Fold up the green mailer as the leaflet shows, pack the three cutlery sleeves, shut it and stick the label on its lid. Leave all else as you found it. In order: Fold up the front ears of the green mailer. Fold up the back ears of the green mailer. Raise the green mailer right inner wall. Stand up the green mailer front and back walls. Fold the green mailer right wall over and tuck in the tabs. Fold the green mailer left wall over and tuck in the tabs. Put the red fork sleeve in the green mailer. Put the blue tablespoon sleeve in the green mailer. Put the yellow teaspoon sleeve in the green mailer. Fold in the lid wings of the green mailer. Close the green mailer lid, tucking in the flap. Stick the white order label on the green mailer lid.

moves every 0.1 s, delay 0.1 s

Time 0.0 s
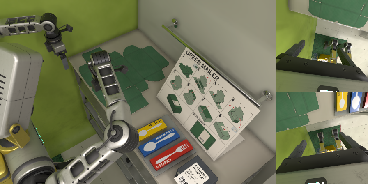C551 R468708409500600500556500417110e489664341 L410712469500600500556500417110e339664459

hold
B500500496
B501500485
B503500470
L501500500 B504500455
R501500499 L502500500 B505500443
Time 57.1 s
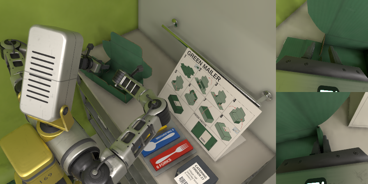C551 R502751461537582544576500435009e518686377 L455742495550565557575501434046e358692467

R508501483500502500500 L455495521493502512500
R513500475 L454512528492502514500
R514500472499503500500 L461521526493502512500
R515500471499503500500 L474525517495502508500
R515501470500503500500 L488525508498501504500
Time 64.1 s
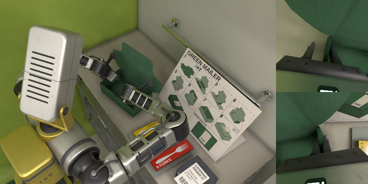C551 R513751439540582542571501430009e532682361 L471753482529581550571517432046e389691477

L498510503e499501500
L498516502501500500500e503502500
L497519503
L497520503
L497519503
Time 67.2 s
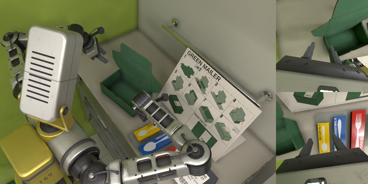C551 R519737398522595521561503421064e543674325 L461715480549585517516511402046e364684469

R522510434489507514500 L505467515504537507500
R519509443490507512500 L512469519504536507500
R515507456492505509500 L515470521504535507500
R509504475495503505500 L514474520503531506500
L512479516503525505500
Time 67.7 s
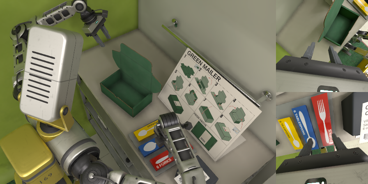C551 R529741367502600502551501414064e540681295 L464697489541591492450515414046e378676474

R500501499499500500500 L507488510502514503500
L502497504501505501500e506494499
R500500500
hold
L500500500
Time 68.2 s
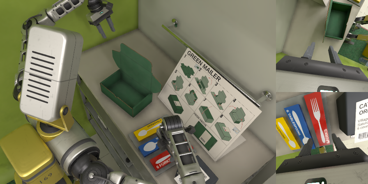C551 R530741365500600500551500414064e540681293 L467692493533593485431514429046e389671474

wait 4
R500499500
hold
hold
hold
R510512505
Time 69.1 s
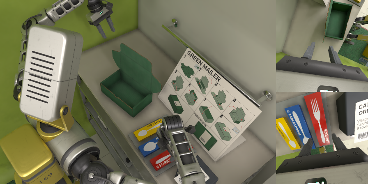C551 R530741365500600500551500414064e540681293 L467692493534593485431514429046e389671474

R518523510500501500500
R518527510e504503512
R512525507e503503509
R506521503
R502517501
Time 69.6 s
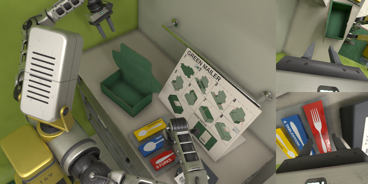C551 R537751368500600500550500413064e541683297 L467692493533593485431514429046e389672474

R500510500
R500503500
hold
hold
R500500500500500500495
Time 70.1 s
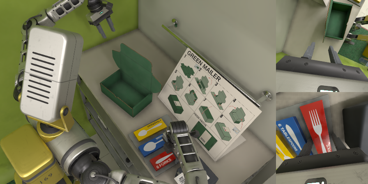C551 R537756369500600500550500413064e542685298 L467692493534593485431514429046e389672474

hold
R500500500500500500495
hold
R500500500500500500495
hold
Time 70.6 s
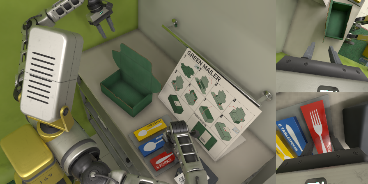C551 R537756369500600500550500413051e542685298 L467692493533593485431514429046e389672474

R500500500500500500495
hold
R500491500
R499476501500501500500
R494465511500507500500
R485464527500517500500
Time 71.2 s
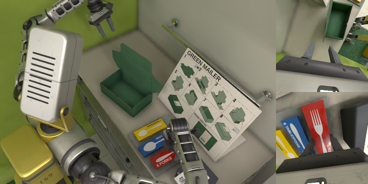C551 R537749369500600500548500412051e542683298 L467692493533593485431514429046e389672474

R478469541500526500500
R473475549500531500500
R469480553500532500500e500480560
R466486554500530500500e495482561
R464491553501527500500e490487560
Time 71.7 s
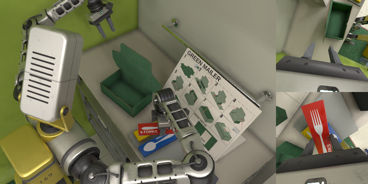C551 R524735393501600499500499400051e544674321 L467691493534593485431514429046e389671474

R463496552501523500500e485492558
R462499552501521501500e480495558
R462500553501520500500
R462500552501520500500
R461500552501520500500
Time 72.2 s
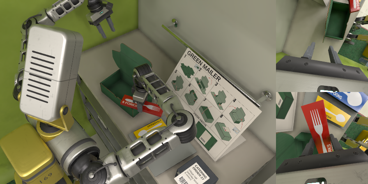C551 R504734421500600499460500408051e534670353 L467692493533593485431514429046e389671475

R462500552501520500500
R462500552501519500500
R469507543501516500500
R480520528501511500500
R492530514
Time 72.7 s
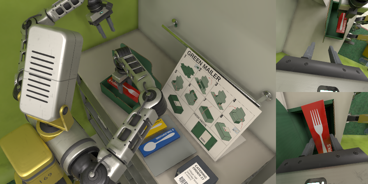C551 R485736446500600500432500426051e513673378 L467692493533593485431514429046e389671475

R499534505500502500500
R500533501
R501531500
R501525500
R501518500
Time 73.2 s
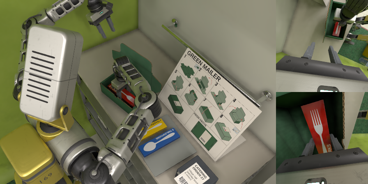C551 R484753448500600500430500429051e510683383 L467692493533593485431514429046e389671475

R500511500
hold
hold
hold
R500500500501500500513
hold
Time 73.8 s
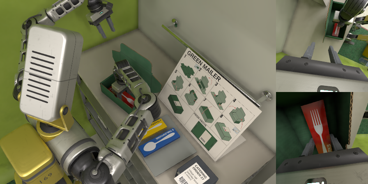C551 R484757448500600500430500429051e509686383 L467692493533593485431514429046e389671474

hold
hold
R500490500
R500472500
R501456499500499500500
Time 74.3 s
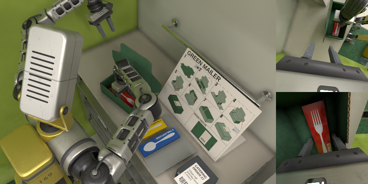C551 R484754448500600501430500429064e510685383 L467692493533593485431514429046e389671475

R502447496
R512455483499494500500e515471483
R528475462499485500500e535477466
R541492446499480500500
R545498441500478500500
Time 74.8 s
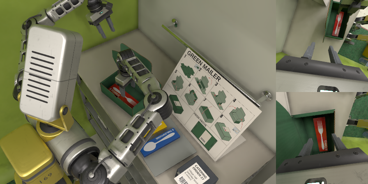C551 R492734437500600500441500419064e518671375 L467692493534593485431514429046e389671474

R544500440500477500500
R544501439499477500500
R543502439499476500500
R541504439499473500500e523506433
R531508441499469500500e515507437
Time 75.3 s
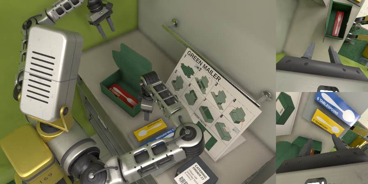C551 R514734406500600501480501402064e539671342 L467692493534593485431514429046e389671474

R515512448499464500500
R502516456499461499500
R494517463499461499500
R493514474499471500500
R496507488499486500500
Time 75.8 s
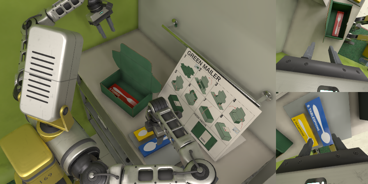C551 R519741381500600501545501411064e544676315 L467692493534593485431514429046e389671474

hold
hold
hold
hold
R509511505
R518522510
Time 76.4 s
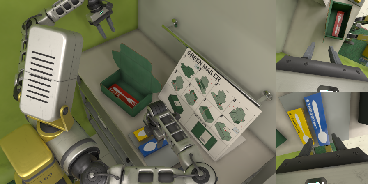C551 R518742380501600500551500414064e544678313 L467692493533593485431514429046e389671474

R517526509
R512524506
R506520503e501505503
R502517501
R500509501
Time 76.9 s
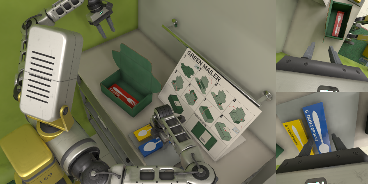C551 R525754383500600500550500414064e545683316 L467692493533593485431514429046e389671474

hold
hold
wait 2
R500500500500500500495
hold
R500500500500500500495
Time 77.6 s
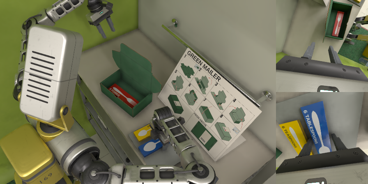C551 R525756384501600500550500414059e545683316 L467692493533593485431514429046e389671474

hold
R500500500500500500495
hold
R500500499500500500495
hold
R500497500
